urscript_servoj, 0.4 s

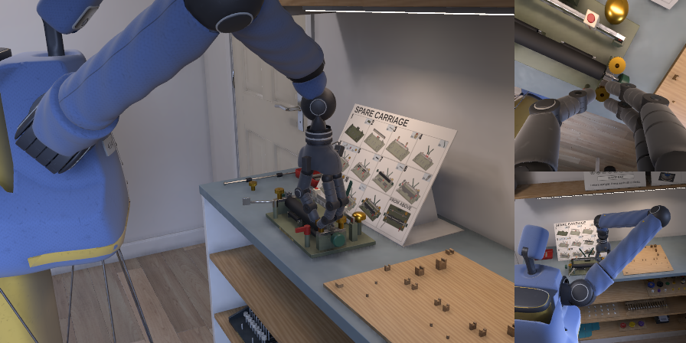R joints 133 43 -132 124 -65 19 -139, 633 -261 95, 0 1 -100, 55 -84 -1, 13, tips 0 -19 176, 15 17 178, -15 17 178. Torso joints 588. Base. Camera 323 -1454 597, 13 94 -30, 99 -15 -5
servoj([2.3177, 0.7488, -2.2976, 2.1691, -1.1313, 0.3344, -2.4201])
rq_move(233)
set_thumb([0.000, -0.019, 0.176])
set_index([0.015, 0.017, 0.178])
set_middle([-0.015, 0.017, 0.178])
set_torso([0.588])
set_base([0.000, 0.000, 0.0000])

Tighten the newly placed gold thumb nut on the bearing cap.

servoj([2.2859, 0.7662, -2.2529, 2.1634, -1.1667, 0.3234, -1.6316])
rq_move(255)
set_thumb([0.000, -0.011, 0.173])
set_index([0.015, 0.010, 0.176])
set_middle([-0.015, 0.011, 0.176])
set_base([0.000, 0.000, 0.0002])
